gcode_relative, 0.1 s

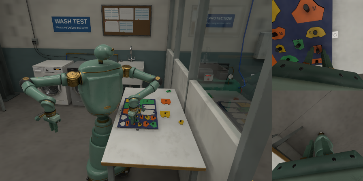R 300 -446 124, 0 0 -100, -83 -56 0, 26. L 355 148 25, 0 -1 -100, 59 -81 1, 26. Base. Camera 1409 -444 827, -80 47 -39, 50 86 1

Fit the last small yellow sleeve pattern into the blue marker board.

T2 G91 G1 X1.8 Y2.5 Z9.7 A0.0 B0.0 C0.5 S25.7
